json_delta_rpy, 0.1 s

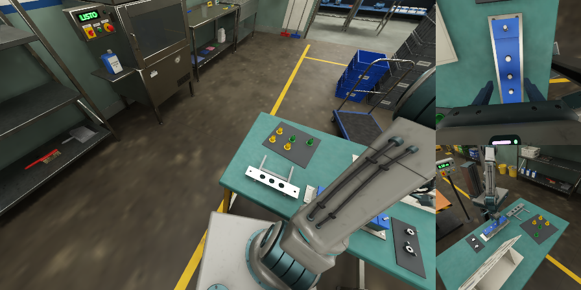R 290 -314 100, 1 0 -100, -94 33 -1, 67. Base. Camera -3 163 689, 62 11 -78, 17 -98 0

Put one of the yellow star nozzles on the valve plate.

{"arm": {"position": {"x": 18.6, "y": 11.7, "z": 2.1}, "grip": 0.58}}
